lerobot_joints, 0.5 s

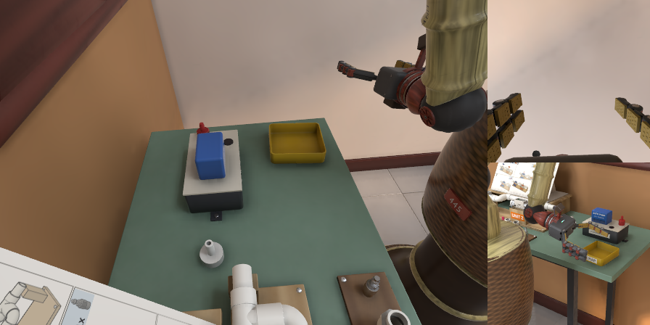R joints 13 33 37 130 -106 82 30, 269 -324 156, -1 -97 -22, 98 -5 17, 132. Torso joints 267. Camera 623 277 474, -4 -71 -70, -99 11 -5
{"j1.pos": 12.9, "j2.pos": 33.2, "j3.pos": 37.1, "j4.pos": 129.9, "j5.pos": -106.0, "j6.pos": 82.1, "j7.pos": 30.2, "grip.pos": 100, "t1.pos": 267.4}

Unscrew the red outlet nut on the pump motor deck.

{"j1.pos": 12.0, "j2.pos": 30.0, "j3.pos": 34.2, "j4.pos": 131.5, "j5.pos": -105.5, "j6.pos": 77.3, "j7.pos": 26.2, "grip.pos": 70, "t1.pos": 267.4}
